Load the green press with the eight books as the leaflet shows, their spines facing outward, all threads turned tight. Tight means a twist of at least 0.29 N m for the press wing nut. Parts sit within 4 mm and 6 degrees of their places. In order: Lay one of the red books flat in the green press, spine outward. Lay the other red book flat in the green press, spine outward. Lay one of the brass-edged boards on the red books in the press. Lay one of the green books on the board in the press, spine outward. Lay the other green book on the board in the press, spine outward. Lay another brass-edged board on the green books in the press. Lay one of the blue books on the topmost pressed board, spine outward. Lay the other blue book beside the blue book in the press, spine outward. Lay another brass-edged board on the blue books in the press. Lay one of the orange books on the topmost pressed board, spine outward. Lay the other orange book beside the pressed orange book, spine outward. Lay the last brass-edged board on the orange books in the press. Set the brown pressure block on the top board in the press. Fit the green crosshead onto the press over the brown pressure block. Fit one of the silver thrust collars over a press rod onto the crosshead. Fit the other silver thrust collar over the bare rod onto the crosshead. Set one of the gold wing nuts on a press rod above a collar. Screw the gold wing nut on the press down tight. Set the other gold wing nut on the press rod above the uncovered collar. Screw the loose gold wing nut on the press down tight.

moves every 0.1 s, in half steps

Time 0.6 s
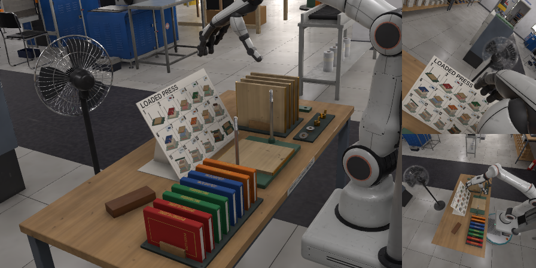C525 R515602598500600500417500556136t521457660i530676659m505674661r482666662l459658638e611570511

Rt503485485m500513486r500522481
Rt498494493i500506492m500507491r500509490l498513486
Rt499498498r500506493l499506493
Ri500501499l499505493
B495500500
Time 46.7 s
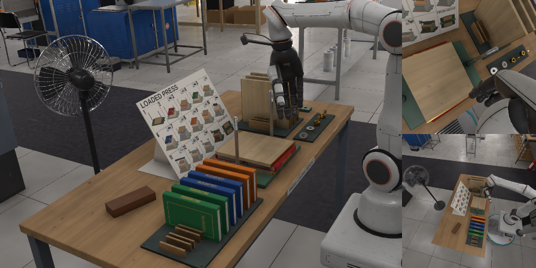C525 R555643583501581442517557580136t521483675i530646677m506650677r482649672l461646646e616570510

R457446411517472483500t500482490i500520488m500516490r500517490l500515490
R450454413516472485500t502481489i500518487m500512490r500517488l499516487
R444460414516474485500t501485489i500516487m500514488r500511491l498517485
R439466415516474485500t499491491m500511490r500509492
R434474414516474485500t499497494m500508494r500507494
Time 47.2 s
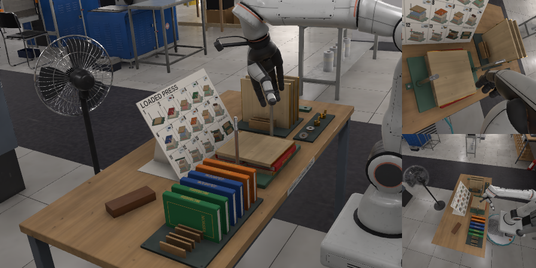C525 R541630559529589465502536593136t522457658i530675658m506674659r482672656l459669628e621570507

R430482416515474483500l499504496
R429490418513474485500
R426496418513474485500
R427502421515474483500
R424508424515474483500
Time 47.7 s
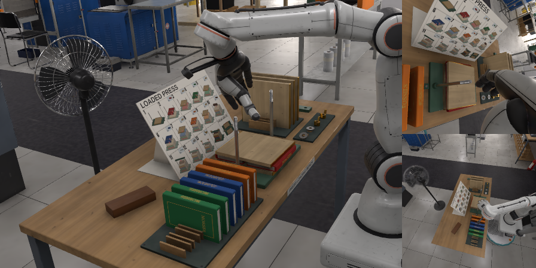C525 R522628538548587491483520597136t522457656i530675657m506676658r482677653l458672625e607570510

R426514425515474483500
R427520427515474483500
R427526427517474483500
R431532429517474483500
R432538430516474485500
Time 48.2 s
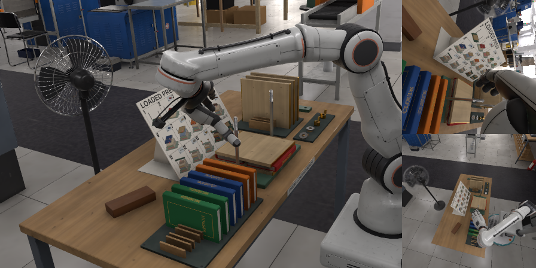C525 R502634520560577520461507592136t522457656i530675657m506676658r482677653l458672625e584576503

R434542431516474485500
R437546434517474483500
R440552436517474483500
R445558437517474483500
R448564439517474483500
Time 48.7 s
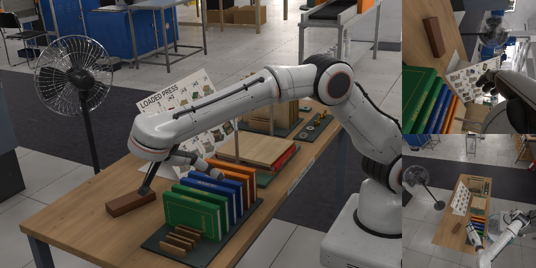C525 R486647504564561547441500581136t522457656i530675657m506676658r482677653l458672625e564589489

R453568443516474485500
R459574445516474485500
R466580448517472483500
R476584452517472483500
R486588462518472486500
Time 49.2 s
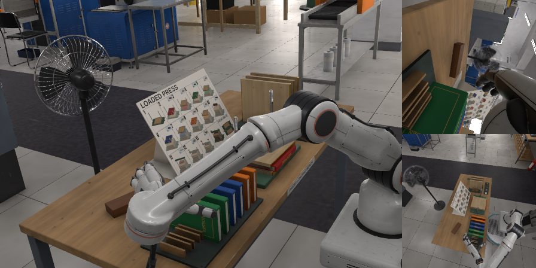C525 R475666492557541571423499563136t522457656i530675657m506676658r482677653l458672625e553605476

R496588472517474487500
R507570490513480490500
R514548508508486493500
R512522511
R506506505
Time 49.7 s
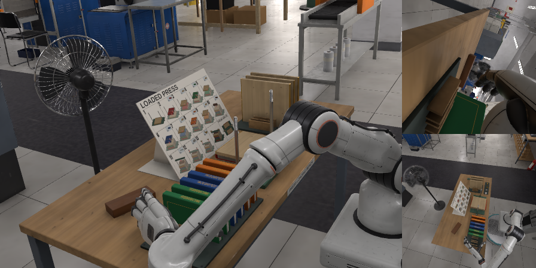C525 R476679491550530582415499552136t522457656i530675657m506676658r482677653l458672625e553609471

R503500500497500500500
hold
R503500502
R511504518
R521510533
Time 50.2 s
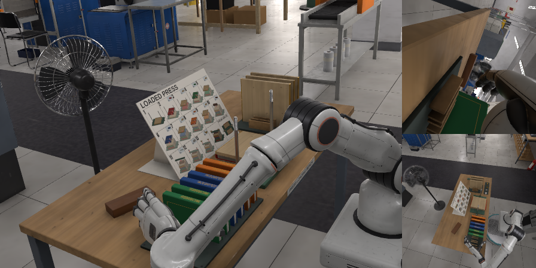C525 R478681493550530581415500552136t522457656i530675657m506676658r482677653l458672625e553608472

R526512539500502500500
R524510535
R515506521
hold
hold
R502498501
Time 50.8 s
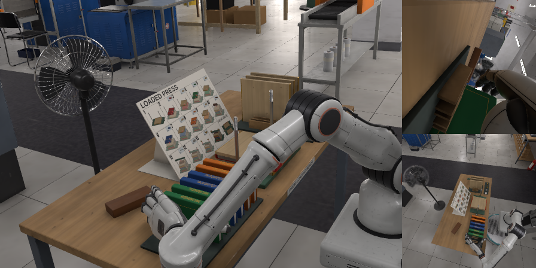C525 R481683499550530581415500553136t522457656i530675657m506676658r482677653l458672625e555604475

hold
hold
R503498502
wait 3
R502498501t500504505i500494505m500494505r500495505l502494506
Rt500512509i500488510m500489510r500489510l502489511
Rt500512509i500488510m500488510r500488510l501489511
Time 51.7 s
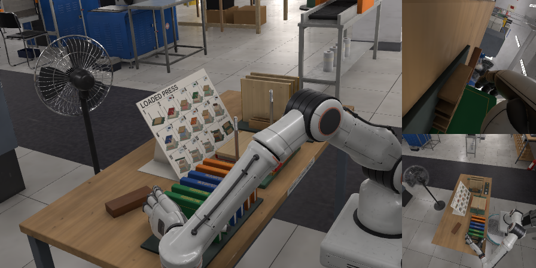C525 R481683499550530581415500553136t522462661i530670662m506671663r482672658l460666631e555604475

Ri500488509m500488509r500487510l500489509
Rt500503503i500497500m500499499r500499501l500497502
Rt499507503i500492502m500498498r500496501l500501499
Rt500521508i500487503m500495498
Rt500525509i500484505m500492501r501495502
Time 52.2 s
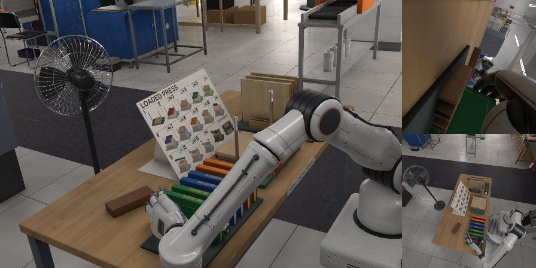C525 R481683499550530581415500553136t522470667i529663666m505664667r482664664l461656640e555604475

Rt500524509i500479508m500488505l499502498
Rt499530508i500478509m500487506l499498502
Rl499497502
Rt499532507i500478508m501487504r500496502
Rt498531508r500495502
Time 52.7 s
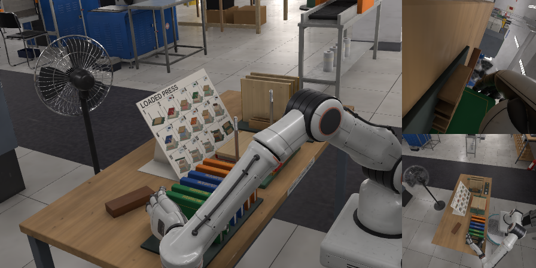C525 R481683499550530581415499552136t523471667i530662668m505663669r482663664l460653642e555603475

hold
hold
R505486504
R505464504
R505436504496502499500t495531507r500494502
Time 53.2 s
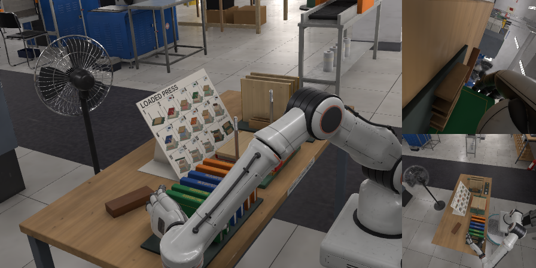C525 R481680499549530582414500552136t525472668i531662669m507662670r483663665l460653642e556602475

R502416504491500498500
R501404506484496498500
R500394507475492497500
R500388510468488496500
R497384515465486497500t494530507
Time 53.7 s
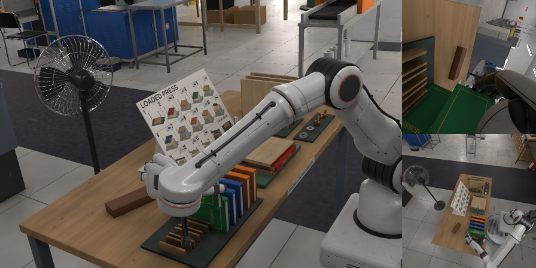C525 R481655501546543578412512545136t524472668i530662669m506662670r483663665l460653642e569587485

R492386521465486497500
R487388531467486498500
R484398545467486498500
R481406563466486499500
R481426583466486499500
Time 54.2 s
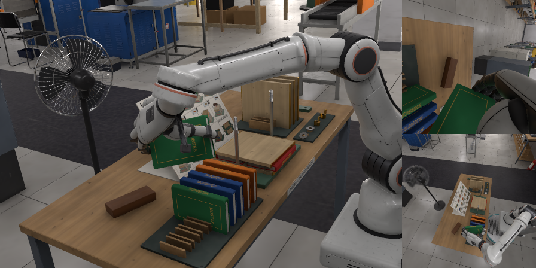C525 R476628510538565566408528526136t522472668i530662669m506662670r483663665l460653642e580578497

R486450597467484501500
R495472608468484503500
R504490612468484503500
R514502615469482502500
R521512613469482502500
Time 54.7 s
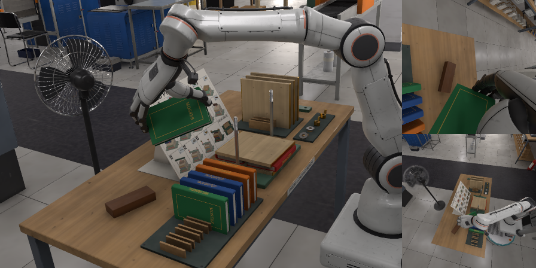C525 R474623534530581550406533504136t522472668i530662669m506663670r483663665l460653642e588574510

R531518610470482503500
R538522607470482503500
R544524605470480503500
R550526601472480501500r501493503
R555528598473480500500
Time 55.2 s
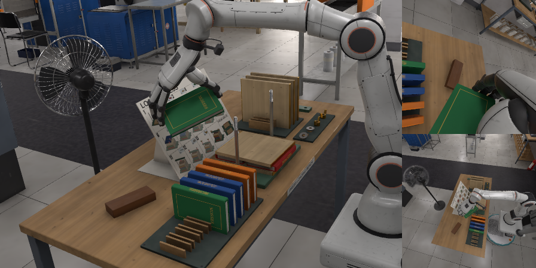C525 R483630565521594528408528473136t522472668i530662669m506663670r483663665l460653642e594573519

R557532594473480500500
R559534591473478500500t496529507r500491503
R563536589474476498500
R564540582475476497500
R566546579474476495500
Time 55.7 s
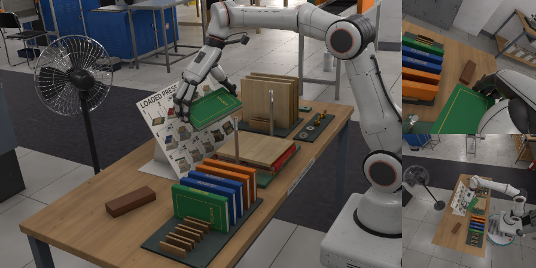C525 R499640588515599508417517447136t521472668i530662669m506662670r482663665l460653642e590577534

R565552573475476494500
R565560570475476494500
R560570560475474494500
R555578550476474492500
R546586539477474491500
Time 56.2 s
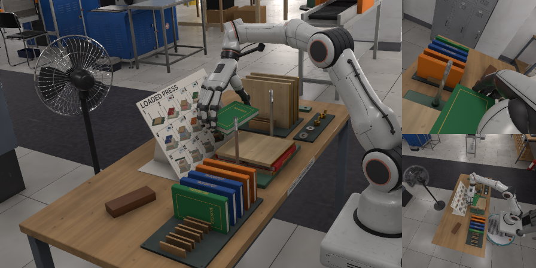C525 R516657605517598488433503426136t521472668i530662669m506662670r482663665l460653642e583590556

R534592528477474491500
R521582515483480493500
R509564504490488493500
R504538498
R501516496
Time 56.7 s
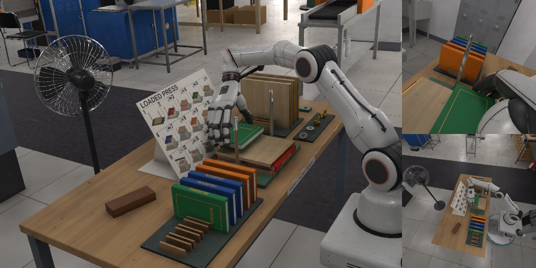C525 R521676609523595478445494417136t521472668i530662669m506662670r482663665l460653642e577603568

hold
R500496497500500500500
R501496498t498529507i499479507
hold
R502500497502500501500
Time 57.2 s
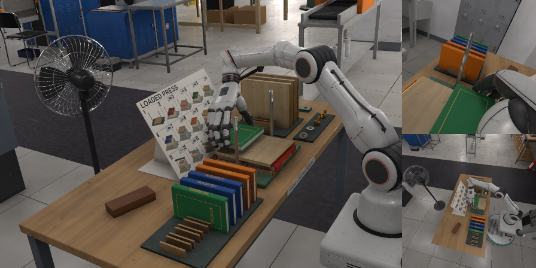C525 R521676609523595478445495417136t521472668i530662669m506662670r482663665l460653642e577603568

R501508496504498501500
R499512494504498501500
R501512496
R502508497502500501500
hold
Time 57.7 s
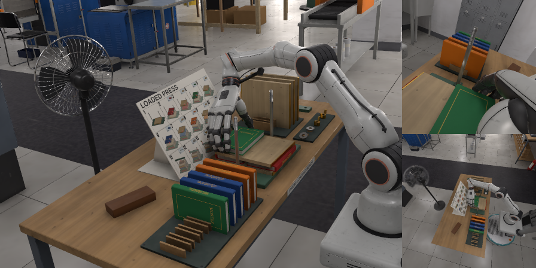C525 R521680608523595481446496416136t521472668i530662669m506662670r482663665l460653642e577602567

hold
Rt498528507r501490504
hold
hold
hold
R500498497
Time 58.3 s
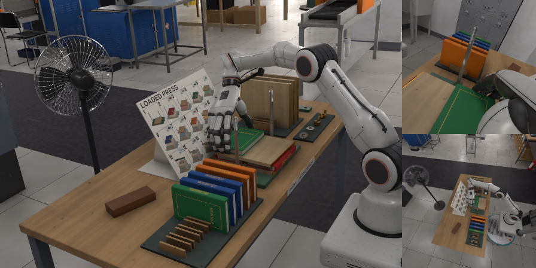C525 R521680608523596481446496416136t522472668i530662669m506662670r482662666l460653642e577602567

R501498496
hold
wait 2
Rt500517506i500490504m500494502r501495502
Rt499500500i500500501m500500501r500500501
Rt499499499i500501499m500501499r500501499l500501499
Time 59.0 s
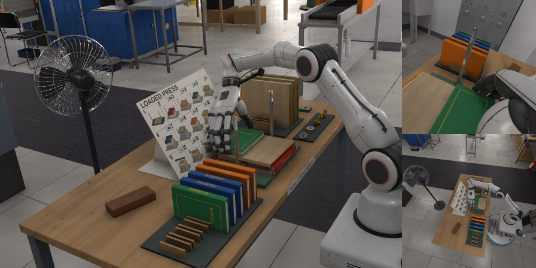C525 R521680608523596481446496416136t523471668i530663669m506663670r482663666l460653642e577601566

Rt501499499i500501498m500501498r500501498l500502499
Rt501498499i500501498m500502498r500502498l500503498
Rt499498499i500502498m500502498r500503498l500503498
Rt499492495i500508493m500508493r500509493l501507494
Rt497489492i500511490m500511490r500507493l499515487
